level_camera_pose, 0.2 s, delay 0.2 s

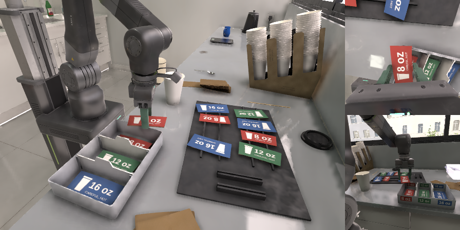R -66 346 502, 1 100 0, -4 0 -100, 56. Base. Camera 448, 2 55 83, 100 -4 0
R484587376501600500496500400056 B500500500

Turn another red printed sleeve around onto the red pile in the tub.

R471590371501600500465500406053
